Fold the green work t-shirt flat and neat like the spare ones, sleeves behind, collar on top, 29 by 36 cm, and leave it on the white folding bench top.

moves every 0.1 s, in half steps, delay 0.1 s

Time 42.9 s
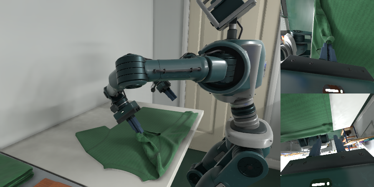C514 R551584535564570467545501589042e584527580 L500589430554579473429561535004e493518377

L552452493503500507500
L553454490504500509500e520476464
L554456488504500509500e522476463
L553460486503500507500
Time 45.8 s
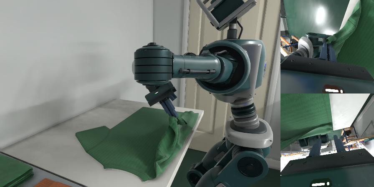C514 R551584535564570467545501589042e584526580 L533569416553581473428559536004e506515356

L525496477495500489500
L521496483496500491500
L512496492
hold
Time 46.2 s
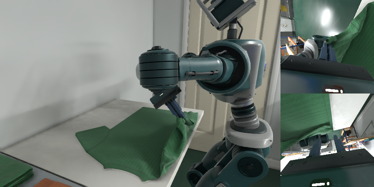C514 R551584535564570467545501589042e584526580 L538568411559576471432566533004e508516353

hold
hold
hold
hold
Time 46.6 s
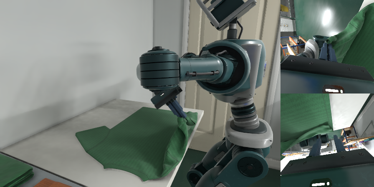C514 R551584535564570467545501589042e584526580 L538568411559575471432566533004e508516353

hold
hold
hold
hold
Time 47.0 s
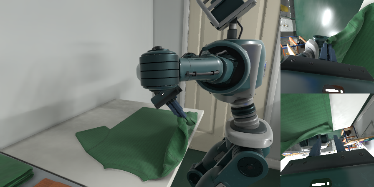C514 R551584535564570467545501589042e584526580 L538568411559575471432566533004e508516353

hold
hold
hold
L498500501
L489502505
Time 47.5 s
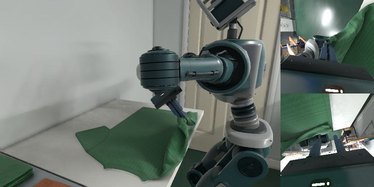C514 R551584535564570467545501589042e584526580 L538568411559575471432566533004e508516353

L480504509e490490511
L471506514
L464508517
L458512520
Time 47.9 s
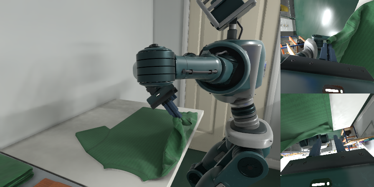C514 R551584535564570467545501589042e584527580 L532569414559575471432566533004e505514357

L455516521
L451522523
L450526526
L448532527
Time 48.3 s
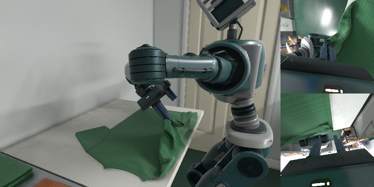C514 R551584535564570468545501589042e584527580 L522574419559575470433566533004e500515363

L448538527e474502539
L452544525
L456548523
L458550520
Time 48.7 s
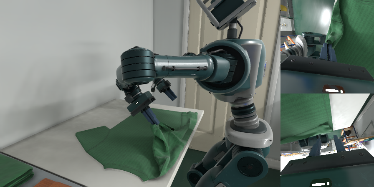C514 R551584535564570467545501589042e584526580 L512582425559575470433566533004e495517372

L462546518
L467546518
L472544516502500504500
L477542511
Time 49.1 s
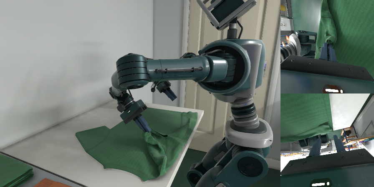C514 R551584535564570467545501589042e584526580 L504592429559576471432566534004e492521379

L480536509
L486530509501500502500
L490524507
L495514503
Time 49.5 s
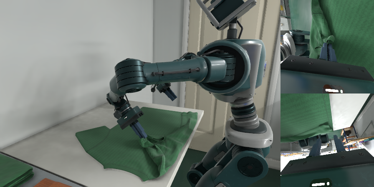C514 R551584535564570467545501589042e584526580 L501599431558576471432565534004e491524383

hold
hold
L500500500
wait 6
L495502498502500504500
L488502497503500505500
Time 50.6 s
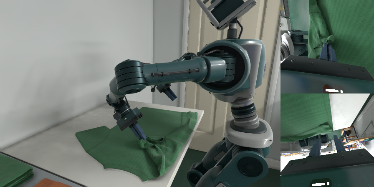C514 R551584535564570467545501589042e584526580 L500600431557577471431564534004e491524382

L486502498503500505500
L486504498501500506500
L487504495502500508500e500488496
L487504495503500507500
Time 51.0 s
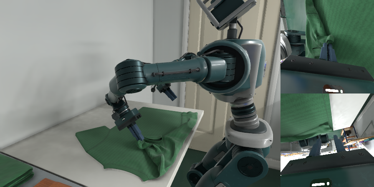C514 R551584535564570467545501589042e584527580 L497601430553580473428560535004e491523382

L488502497503500505500
L488502497503500505516
L490502498503500507500
L494500501504500509519
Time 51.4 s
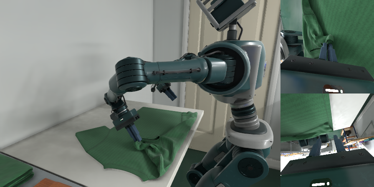C514 R551584535564570467545501589042e584527580 L495601430549583475425555537015e491522380

L493498503506500513500
L489496505507500514500
L482496509508500516500
L477496511509500518500
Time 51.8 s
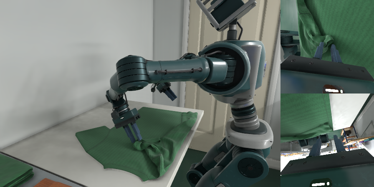C514 R551584535564570467545501589042e584527580 L493600431541589479420546539025e492521377

L471492514509500518500
L469486515509500518500
L473476513508500516500
L480464509506500513500
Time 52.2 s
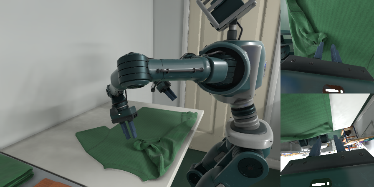C514 R551584535564570467545501589042e584527580 L487597434529595485415533542025e493518375

L496454502504500509500
L514452493503500505500
L533458485503500505500
L547466478502500504500
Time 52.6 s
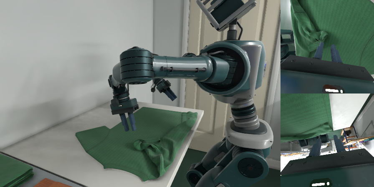C514 R551584535564570467545501589042e584527580 L489588433523596488413526542025e496515370

L554476474502500504500e527488458
L551484476
L531492485
L511498495
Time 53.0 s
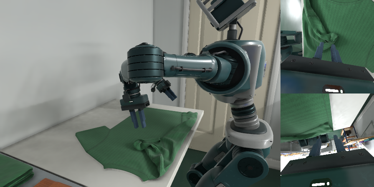C514 R551584535564570467545501589042e584527580 L498584428521597489413524543025e501514362

hold
hold
L505502497502508499500
L511502495505516497500
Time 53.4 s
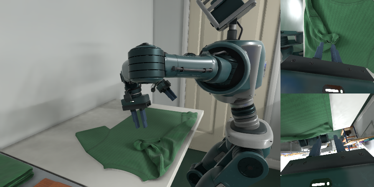C514 R551584535564570467545501589042e584527580 L499584428521597488414524545025e501514362

L516502492507522497500
L520502491506526495503
L523504489506530495500
L525506488509532496500
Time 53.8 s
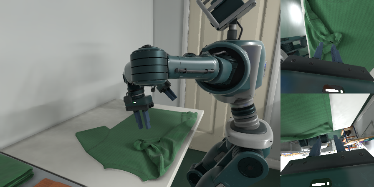C514 R551584535564570467545501589042e584527580 L503585426522597489425524561028e503515359

L527508487509534496500
L529510486509536496500
L531514485507536497500
L532516483507534497503
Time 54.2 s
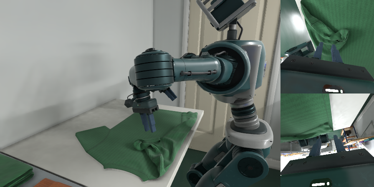C514 R551584535564570467545501589042e584527580 L509587423522597490444521580028e506517355

L532516483507532497500
L532518483505530497500
L533522485506528499500
L532526483507526501500e516508483
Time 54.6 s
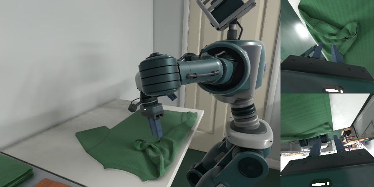C514 R551584535564570467545501589042e584527580 L516591419521597489464518592031e509520352

L528530484506522504500e516506483
L524534486506516504500e514508487
L514536491506510504500
L506532495504504505500
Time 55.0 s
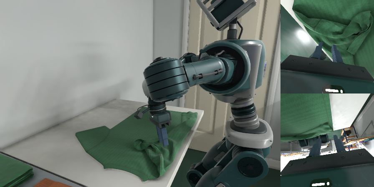C514 R551584535564570467545501589042e584527580 L521598416518598491475513596031e512521349

L504530498503500507500
L502524499
L500514500502500504500
hold
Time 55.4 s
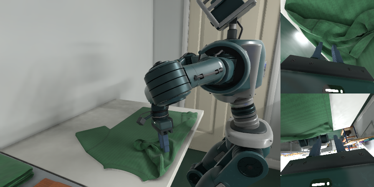C514 R551584535564570467545501589042e584527580 L521603416514599493475510596031e512523349

hold
hold
L493500499
L488500497501500502500
L482500495502500504500
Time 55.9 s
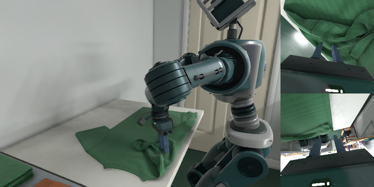C514 R551584535564570467545501589042e584527580 L520603416513599493475510596031e513523348

L481500493503498505500
L478500491503498505500
L473500491503500505500
L471502490503500505497
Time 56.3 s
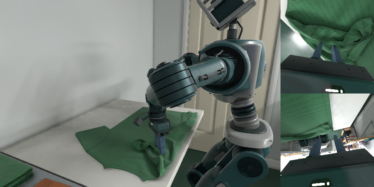C514 R551584535564570467545501589042e584527580 L516603414510599495474507596031e516523346

L468502489503500505500
L465502488503500505500
L463502487503500505500
L462500485503500505500
